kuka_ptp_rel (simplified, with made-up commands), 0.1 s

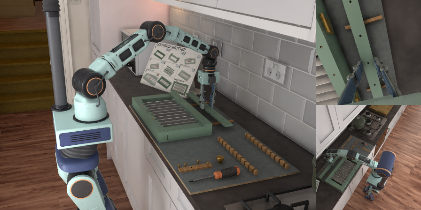R joints -18 55 -7 61 6 63 -78, 654 165 62, 1 0 -100, 100 -1 1, 39. Torso joints 424. Base. Camera -135 -1335 712, 30 88 -36, 95 -32 1

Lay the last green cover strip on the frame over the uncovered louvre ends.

PTP_REL {A1 -0.12, A2 -1.57, A3 0.03, A4 0.67, A5 -0.20, A6 0.90, A7 0.15}
GRIP(0.5)
